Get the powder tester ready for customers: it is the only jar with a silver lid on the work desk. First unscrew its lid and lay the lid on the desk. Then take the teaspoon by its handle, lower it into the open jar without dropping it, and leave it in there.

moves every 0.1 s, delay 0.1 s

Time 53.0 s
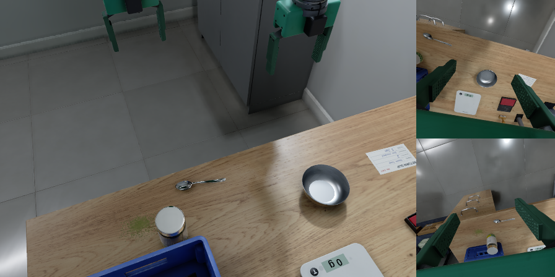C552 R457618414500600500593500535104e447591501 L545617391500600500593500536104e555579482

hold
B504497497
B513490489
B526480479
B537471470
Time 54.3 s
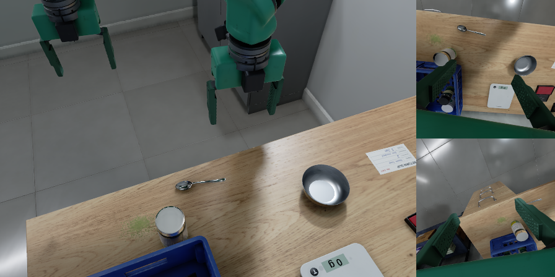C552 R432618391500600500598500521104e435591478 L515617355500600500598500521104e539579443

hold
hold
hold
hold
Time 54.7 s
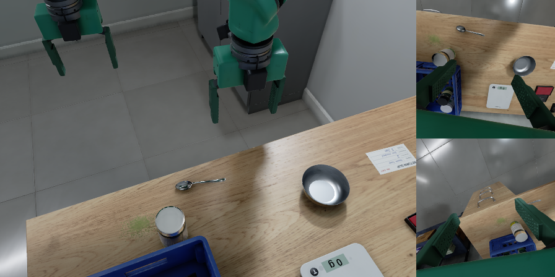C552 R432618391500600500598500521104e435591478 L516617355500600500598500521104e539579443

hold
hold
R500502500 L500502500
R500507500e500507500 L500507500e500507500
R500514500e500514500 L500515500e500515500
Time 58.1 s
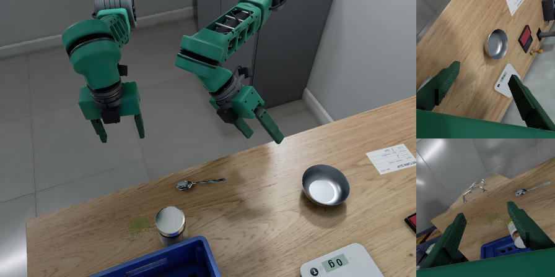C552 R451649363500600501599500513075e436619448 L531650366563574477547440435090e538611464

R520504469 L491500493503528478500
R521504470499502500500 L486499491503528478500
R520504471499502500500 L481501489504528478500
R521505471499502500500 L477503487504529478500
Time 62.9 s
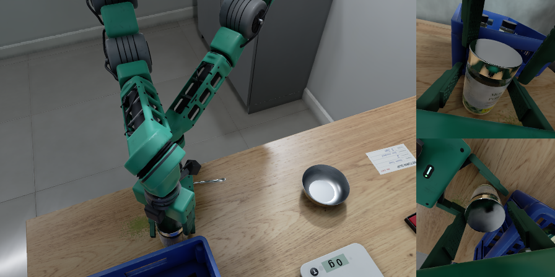C552 R477671323500600500589500454075e449626411 L478680318510524403401500490079e521620446

hold
hold
hold
hold
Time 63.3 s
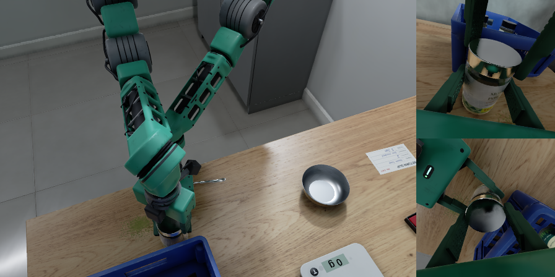C552 R477671323500600500589500454064e449626411 L478680318510524403401500490063e521620446

hold
hold
hold
hold
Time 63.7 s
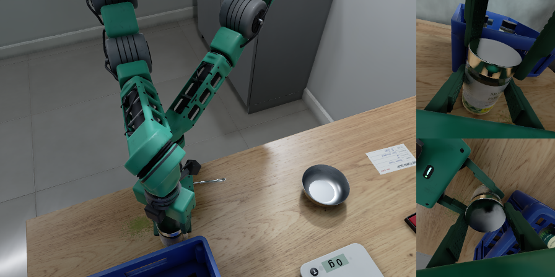C552 R477671323500600500589500454064e449626411 L478680318510524403401500490062e521620446

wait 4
R500500500500499500500
R499500500500494500500
R499500500500488500500
R499500500500478500500 L500500500500502500500
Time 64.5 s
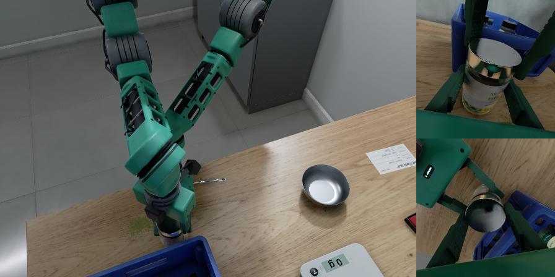C552 R477671323500600500591500458064e449626411 L478680318511524404401500489062e521619446

R500500500500468501500 L500500500
R500500500500455501500 L500500500500502501500
R500500499500447501500 L500500500500502501500
R499500499500441500500 L500500500500503500500
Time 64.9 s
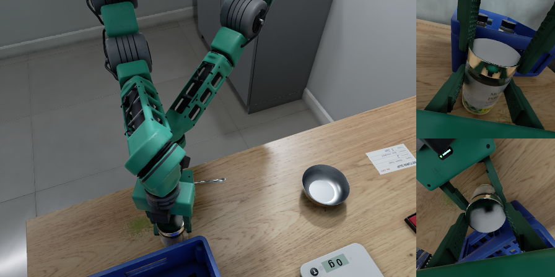C552 R477671323500600500600500503064e449625411 L478680318509524403400500491062e522620446

R499500500500439500500 L500500500
R499500500500438500500 L500500500500502500500
R499500500499437500500 L500500500500502500500
R500500500499438500500 L500500500500502500500
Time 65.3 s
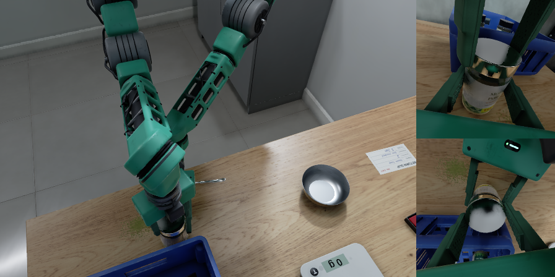C552 R477671323500600500567500575064e449625411 L477680318506524403400500494062e523621447

R500500500499438501500 L500500500500502500500
R500500500500438501500 L500500500501502501500
R500500499500437500500 L500500500501502500500
R499500500500438500500 L500500500500502500500
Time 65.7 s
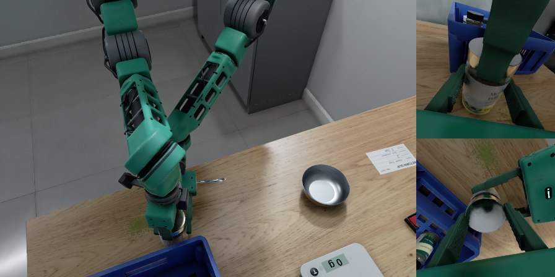C552 R477671323500600501490499600064e449623411 L477680318503524403400500497062e524621448

R499500500499438500500 L500500500500502500500
R500500500499438500500 L500500501500502500500
R500500500499438500500 L500500500500502500500
R500500499500438500500 L500500500500502500500
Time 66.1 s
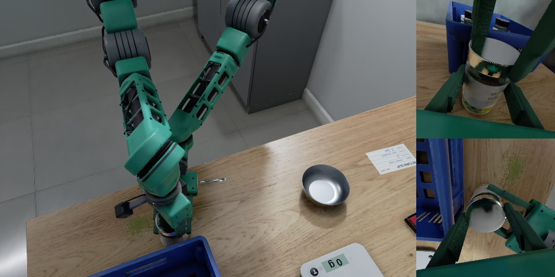C552 R477671323500600500420500560064e449623412 L477680318500524403400500500062e525622449

R499500500500438500500 L500500500501502501500
R500500500500438500500 L500500500501502501500
R500500500499438500500 L500500501500502501500
R500500500499438500500 L500500500500502500500
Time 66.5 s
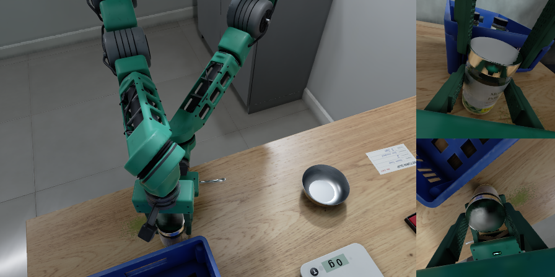C552 R477671323500600501402500481064e449621412 L477680318497524403400500503062e526622450

R499500500500438500500 L500500500500502500500
R499500499500438500500 L500500500500502500500
R499500500500437500500 L500500500500503501500
R499500500500437500500
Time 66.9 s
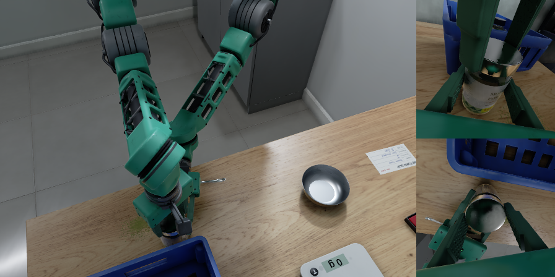C552 R477670323500600500447500415064e449620412 L477680318494524403400500506062e527623450

R500500500500438500500 L500500501500502500500
R500499500500438500500 L500500500500502500500
R500499500500438500500 L500500500500502500500
R500498500500439500500 L500500501500502500500
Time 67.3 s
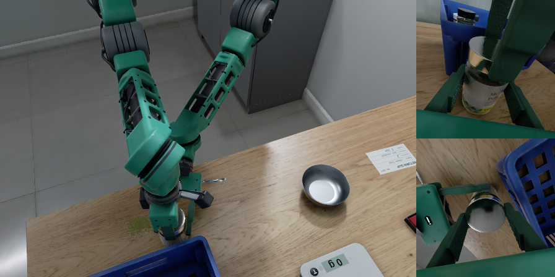C552 R477670323500600500528500404064e449618412 L477680318491524403400500509062e528623451

R499497500500445500500
R499497499500459500500 L500500500500501501500
R500498499500475501500 L500501500500501501500
R500498499500484501500
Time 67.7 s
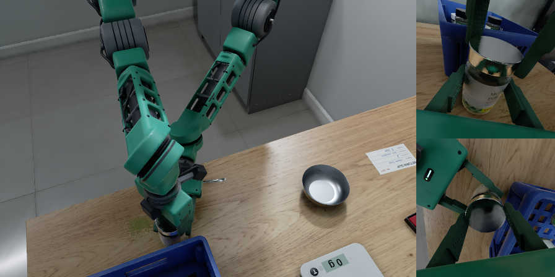C552 R477670323500600500580500440064e449616412 L477680318489524404401500511062e529624451

R501499500500488500500
Re499463502 Le500501500
R499500501500498500500
hold
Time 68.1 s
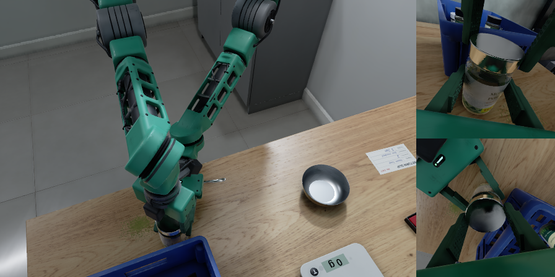C552 R477669323500600500587500451064e449604413 L477680318489524404401500512062e529624451

R500500500
L500500500500500500527
hold
hold
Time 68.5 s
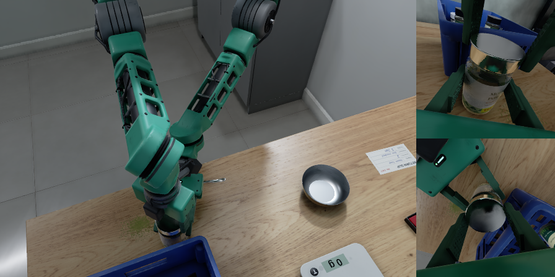C552 R477669323500600500587500452064e449604413 L477680318489524404401500512062e529624451

hold
hold
hold
hold
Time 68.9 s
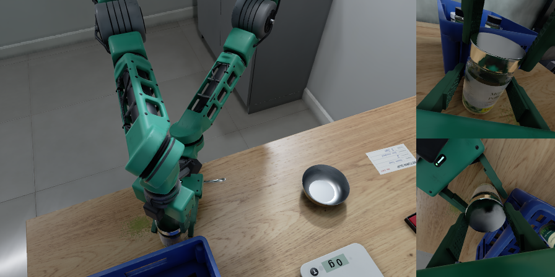C552 R477669323500600500587500451064e449604413 L477680318489524404401500512082e529624451

hold
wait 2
L500500501
L501499508
L502497518
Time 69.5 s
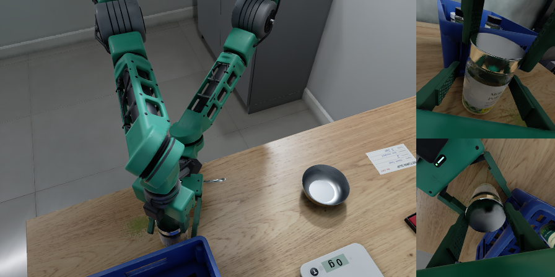C552 R477669323500600500587500451064e449604413 L477680318489524404401500512090e530624452

L505495532
L509493543
R501494501 L520491547500498500500
R503485502500501500500 L534488546500496500500
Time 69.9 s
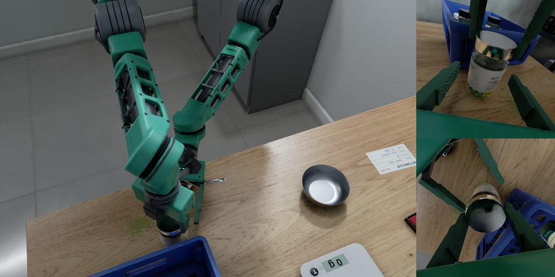C552 R477669323500600500587500451064e449604413 L479678331489524404401500512090e537625466

R514482508500504500500 L549487538500494500500
R528488516500508500500 L560488527500493500500
R540497525500512500500 L566489518499492500500
R546501528500514500500 L567489514499491500500
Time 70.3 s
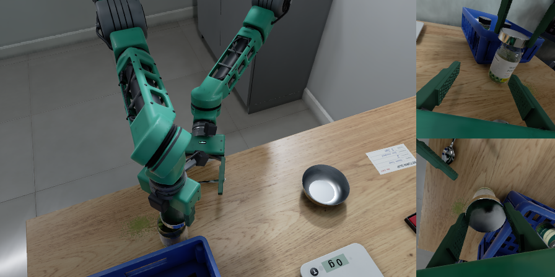C552 R484664327500600500584500446064e452604416 L499674344496525403400500504090e549623482

R545510528500515500500 L567489514500491500500
R542520526500515500500 L566489514500491500500
R533535521500514500500 L567490515500491499500
R524545515500511499500 L566490515500491499500
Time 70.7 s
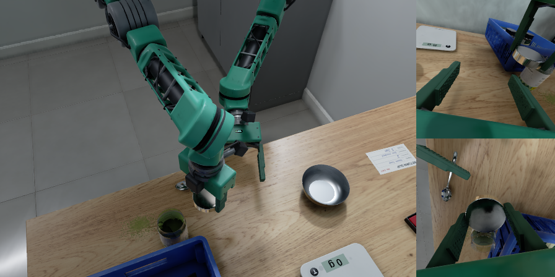C552 R501669337499600500571501430064e457608420 L525669349507525403400500493090e553620494

R514550509500508499500e505510502 L562490513500491500500e500500527
R510548505500506499500e504506500 L554491511499493500500e497505524
R505541503500505500500e502502499 L543494509499494500500e496508519
R503532501e502501499 L532495507500495500500e496505513
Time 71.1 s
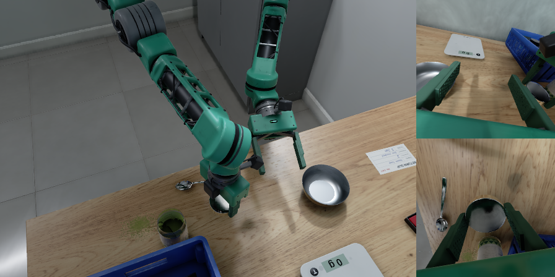C552 R507688340500600501563501423064e458612420 L548666354517525405401500483090e553620504

R501521500e502498498 L519496504e497504507
R501513499 L508498502
R500507500
L500501500
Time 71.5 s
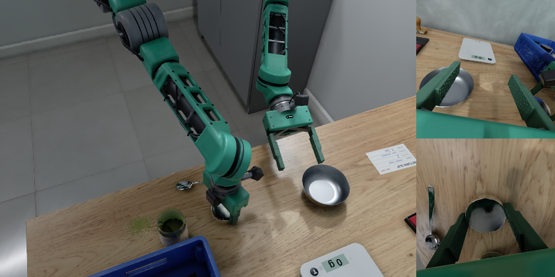C552 R508695340500600501562501421064e459611419 L554664356520525405402500479090e552621506

hold
R499501501500500500500
hold
hold
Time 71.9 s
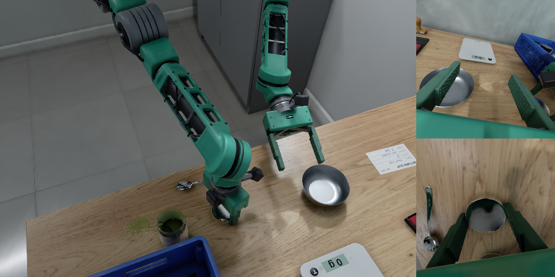C552 R508696340500600500562500421064e459612419 L554665355520525405402500479090e552621505

R500501501500500500516
hold
hold
hold
hold
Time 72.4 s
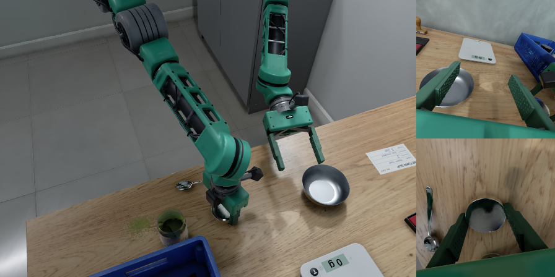C552 R508696341500600500562500421067e459612419 L554665355520525405402500479090e552621505

hold
hold
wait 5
R500498500
R500490500
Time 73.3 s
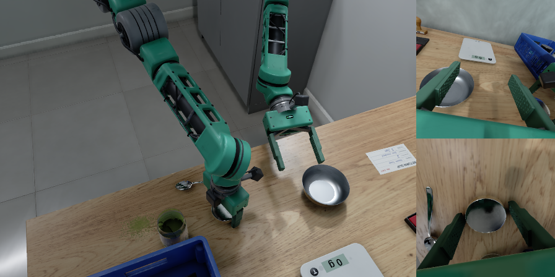C552 R508696341500600500562500421080e459612419 L554665355520525405402500479090e552621505

R499481502500502500500
R496473510500507500500
R493474521500514500500
R489481535500522500500
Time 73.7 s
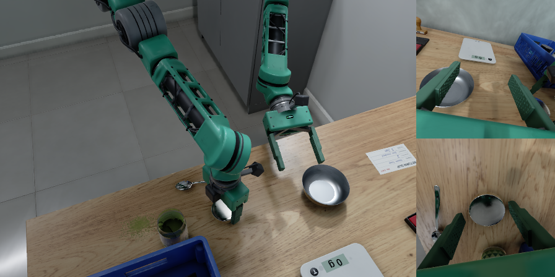C552 R507688343500600500557500418080e456611424 L554665355520525405402500479090e552621505

R486490542501526500500
R485499542501525500500 L500500501
R487506535501520500500
R492512523501513501500
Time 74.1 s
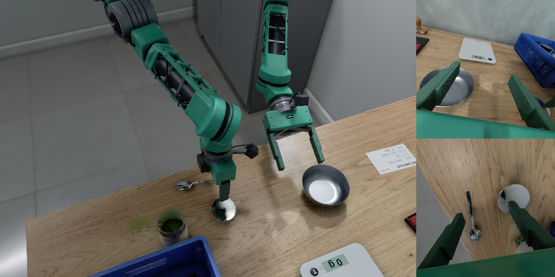C552 R502685358500600500529500404080e449615438 L554665356520525405402500479090e552621505

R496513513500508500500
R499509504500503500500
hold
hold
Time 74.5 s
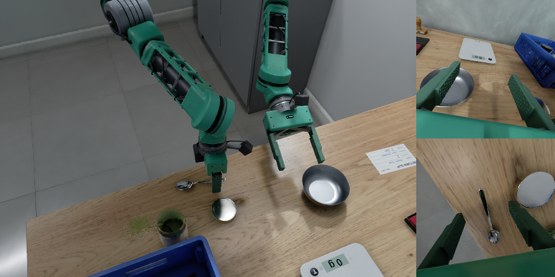C552 R500689363500600500519500402080e447617441 L554665356520525405402500479090e552621506

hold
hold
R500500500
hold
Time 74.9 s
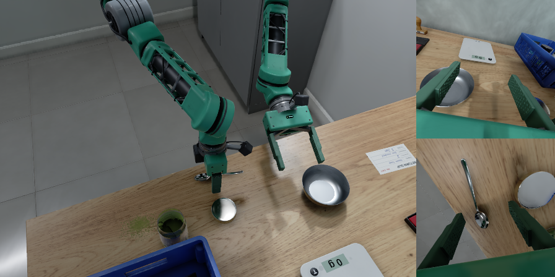C552 R500689363500600500519500402080e447617440 L554665356520525405402500479090e552621506

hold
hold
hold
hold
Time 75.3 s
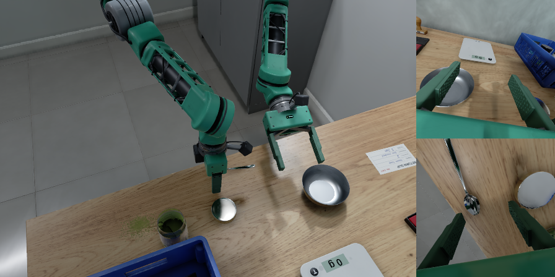C552 R501689363500600500520500402080e447617440 L554665356520525405402500479090e552621506

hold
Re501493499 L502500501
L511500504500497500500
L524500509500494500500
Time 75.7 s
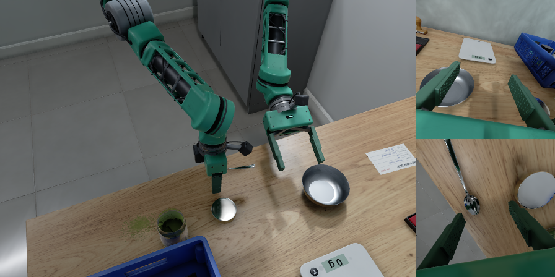C552 R500689363500600500520500402080e447615440 L555665356520525405402500479090e552621506

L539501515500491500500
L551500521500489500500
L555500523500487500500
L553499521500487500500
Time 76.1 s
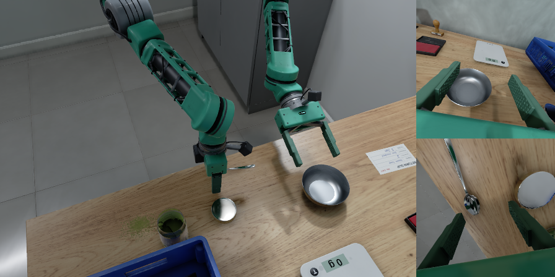C552 R501689363500600500520500402080e447615440 L571665362532525409406500467090e549620510

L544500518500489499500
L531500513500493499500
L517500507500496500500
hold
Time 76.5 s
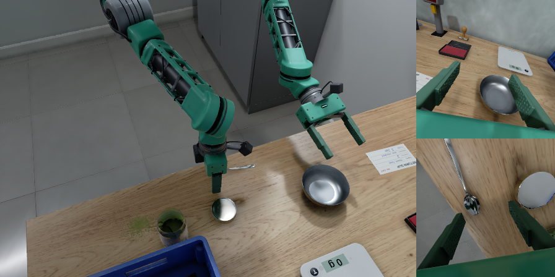C552 R501689363500600500520500402080e447615440 L586665368543525413410500456090e545620512

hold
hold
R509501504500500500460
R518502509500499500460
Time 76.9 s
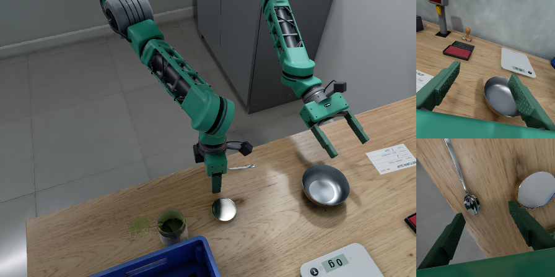C552 R501689363500600500520500402080e447615440 L587665368544525414411500455090e545620512

R529503515500499500460
R533504518500499500500
R535505520500499500500
R534505519500499500460
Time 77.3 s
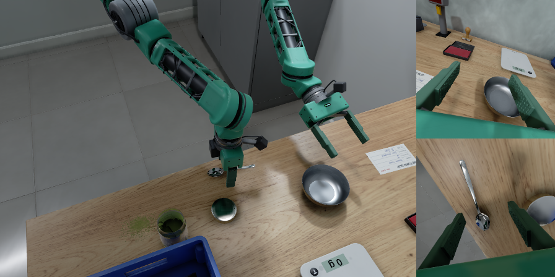C552 R512690368500600500521500402075e450616440 L587665368544525414411500455090e545620512

R528506515500499500460
R520507510500499499460
R510506506
hold
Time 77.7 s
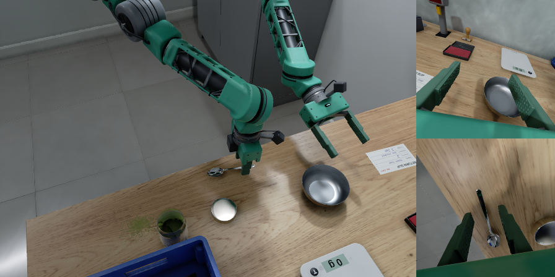C552 R522693374500600500522500402035e455616439 L587665368544525414411500455090e545620512

hold
hold
hold
R500506500
R500513500
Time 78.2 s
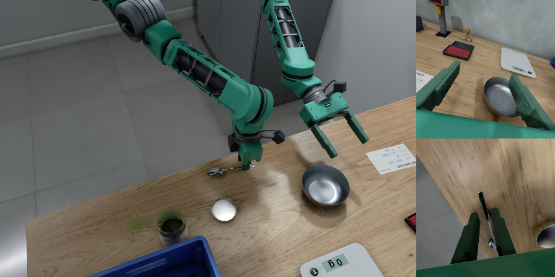C552 R522693374500600500522500402022e455617439 L587665368544525414411500455090e545620512

R500516501
R500514500
R501508500500500500500
hold
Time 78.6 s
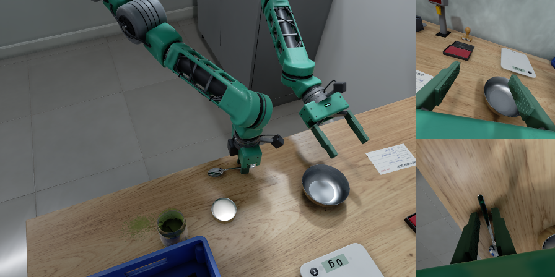C552 R522698374500600500522500402022e455618439 L587665368544525414411500455090e545620512

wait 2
R500502500500500500490
R500503500500500500490
R500503500500500500490
hold
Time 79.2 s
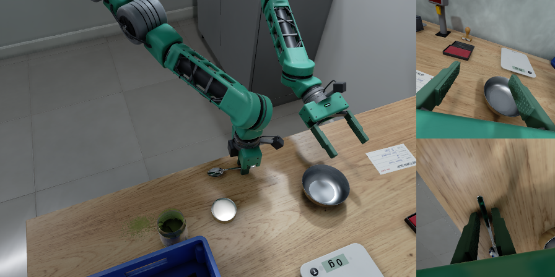C552 R522698374500600500522500402019e455618439 L587665368544525414411500455090e545620512

R500502500500500500485
hold
hold
R500491498500502499500
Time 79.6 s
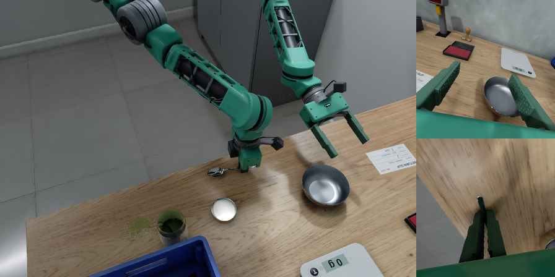C552 R522699374500600500522500402008e455618439 L587665368544525414411500455090e545620512

R500481493499505498500
R500472480496512494500
R499472469494520491500
R496471460493525488500
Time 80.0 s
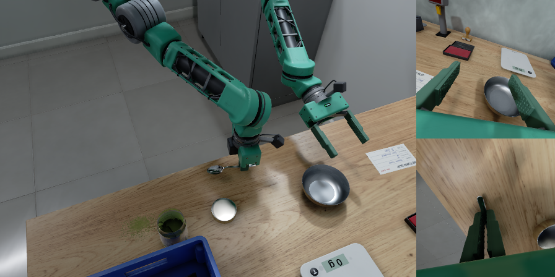C552 R522692369505600497512496401007e453618439 L587665368544525414411500455090e545620512

R493472456492527488500
R490471455492528487500
R487471457492528487500e489501502
R484470458491529487500e489500504
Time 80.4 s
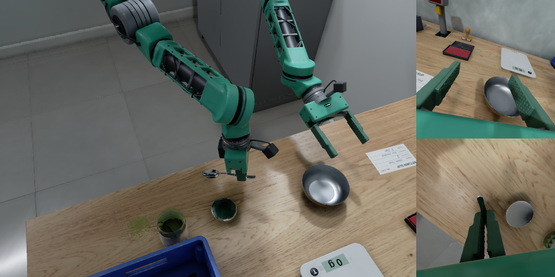C552 R519681353517597483474488404007e449618439 L587665368544525414411500455090e545620512

R481469459491529487500
R479470460491528487500
R476470462492528487500
R473470464492528487500
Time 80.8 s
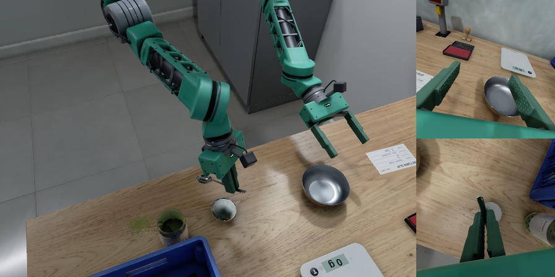C552 R511669337524590464438485423007e446619440 L587665368544525414411500455090e545620512

R471470466491529487500
R469471469490528487500
R467472471489528487500
R466472473486526488500
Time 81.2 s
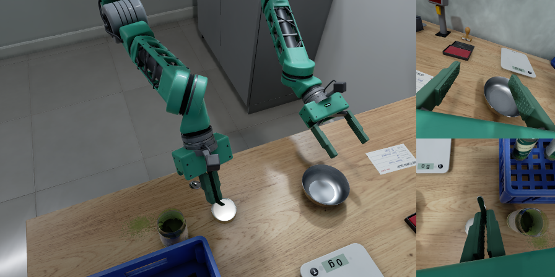C552 R499658325521580444412491453007e442621443 L587665368544525414411500455090e545620512

R466473475483525489500
R467475478479523491500
R468477480477521492500
R472480484476518495500
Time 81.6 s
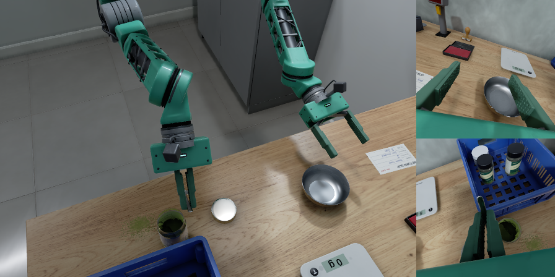C552 R488648316511565425402496482007e440624448 L587665368544525414411500455090e545620512

R476483487477515496500
R483488492480511498500
R489492495486508499500
R495495498492504499500
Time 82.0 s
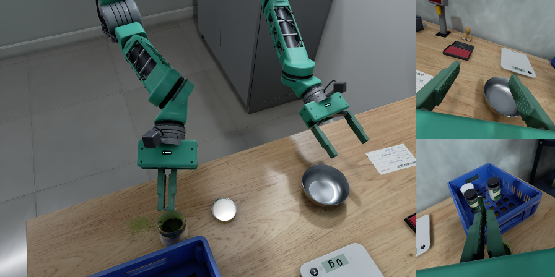C552 R477641311496537407400499504007e437629454 L587665368544525414411500455090e545620512

R498497498
R499500500499500500500
R499501500
hold
